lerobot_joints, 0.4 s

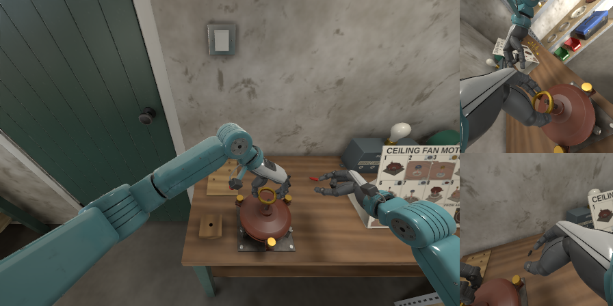R joints -7 37 6 130 31 -55 74, 461 -276 202, 43 63 -65, 82 -57 0, 20, tips 15 22 124, 15 72 125, 6 44 74. L joints 60 1 -59 82 63 -75 -23, 437 -115 186, 0 0 -100, -5 100 0, 52, tips 15 -11 124, 24 -78 126, 6 -78 125. Torso joints 350. Base. Head 0 43. Camera 137 0 631, 73 0 -68, 0 -100 0
{"right_j1.pos": -6.9, "right_j2.pos": 36.6, "right_j3.pos": 5.9, "right_j4.pos": 130.2, "right_j5.pos": 30.6, "right_j6.pos": -54.8, "right_j7.pos": 73.9, "right_grip.pos": 21, "right_thumb_x.pos": 15.0, "right_thumb_y.pos": 22.3, "right_thumb_z.pos": 124.3, "right_index_x.pos": 15.0, "right_index_y.pos": 71.9, "right_index_z.pos": 125.1, "right_middle_x.pos": 6.3, "right_middle_y.pos": 43.7, "right_middle_z.pos": 74.2, "left_j1.pos": 60.2, "left_j2.pos": 1.3, "left_j3.pos": -59.0, "left_j4.pos": 82.4, "left_j5.pos": 63.0, "left_j6.pos": -75.1, "left_j7.pos": -23.0, "left_grip.pos": 54, "left_thumb_x.pos": 15.2, "left_thumb_y.pos": -11.3, "left_thumb_z.pos": 124.1, "left_index_x.pos": 24.1, "left_index_y.pos": -78.5, "left_index_z.pos": 125.6, "left_middle_x.pos": 6.0, "left_middle_y.pos": -78.4, "left_middle_z.pos": 124.9, "t1.pos": 349.8, "forward.pos": 0.0, "left.pos": 0.0, "turn_left.pos": 0.0, "pan.pos": -0.1, "tilt.pos": 42.9}

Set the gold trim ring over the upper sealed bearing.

{"right_j1.pos": -7.0, "right_j2.pos": 36.6, "right_j3.pos": 5.9, "right_j4.pos": 130.2, "right_j5.pos": 30.6, "right_j6.pos": -54.8, "right_j7.pos": 73.9, "right_grip.pos": 21, "right_thumb_x.pos": 15.1, "right_thumb_y.pos": 22.4, "right_thumb_z.pos": 124.3, "right_index_x.pos": 14.9, "right_index_y.pos": 71.5, "right_index_z.pos": 125.1, "right_middle_x.pos": 6.1, "right_middle_y.pos": 44.0, "right_middle_z.pos": 73.8, "left_j1.pos": 55.9, "left_j2.pos": 0.3, "left_j3.pos": -61.5, "left_j4.pos": 76.9, "left_j5.pos": 62.5, "left_j6.pos": -69.9, "left_j7.pos": -30.8, "left_grip.pos": 39, "left_thumb_x.pos": 15.9, "left_thumb_y.pos": -18.5, "left_thumb_z.pos": 123.6, "left_index_x.pos": 23.1, "left_index_y.pos": -74.3, "left_index_z.pos": 124.8, "left_middle_x.pos": 6.1, "left_middle_y.pos": -76.8, "left_middle_z.pos": 125.0, "t1.pos": 349.7, "forward.pos": 0.0, "left.pos": 0.1, "turn_left.pos": 0.0, "pan.pos": -0.2, "tilt.pos": 42.9}
